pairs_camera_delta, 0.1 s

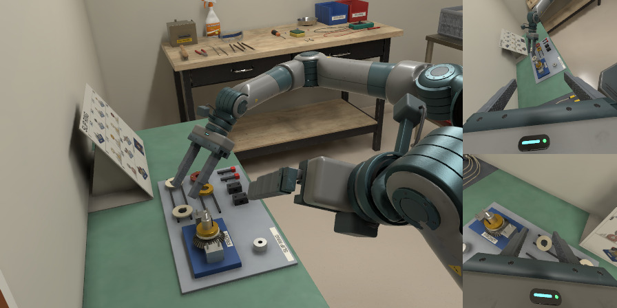R -122 90 1097, -48 88 -5, -64 -31 70, 68. L 97 65 578, -29 17 94, 94 23 24, 128. Base. Camera 685, -8 -88 -47

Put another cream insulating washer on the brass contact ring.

R: position x=-8 y=+17 z=+33 rotation rx=-0.1 ry=+0.4 rz=+0.5 | L: position x=+0 y=+0 z=+0 | base forward=+0 left=+0 turn_left=+0.0
